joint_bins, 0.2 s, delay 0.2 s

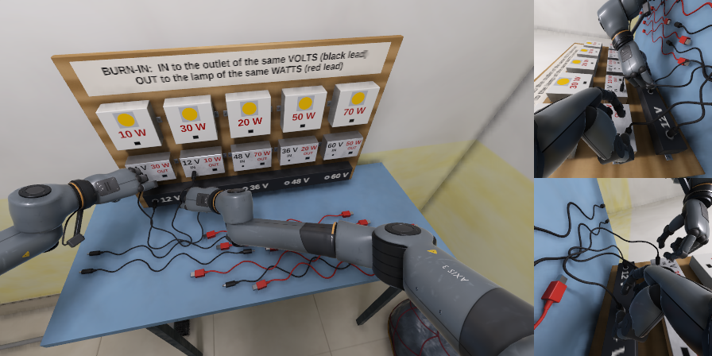R joints 55 13 -82 72 2 -19 15, 586 221 88, 66 17 -73, -5 98 18, 17, tips 17 24 108, 26 70 109, 6 44 75, -13 40 67. L joints -14 81 -14 106 -25 13 41, 555 366 192, 72 14 -68, -35 92 -19, 17, tips 17 -23 108, 26 -68 109, 6 -45 70, -13 -42 62. Torso joints 765. Base. Camera 131 3 671, 70 2 -72, 3 -100 0

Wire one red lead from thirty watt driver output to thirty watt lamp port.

119 146 127 161 119 113 131 45 128 128 128 128 128 128 128 128 128 128 128 128 82 118 168 144 120 134 129 45 128 128 128 128 128 128 128 128 129 128 128 128 128 128 128 128
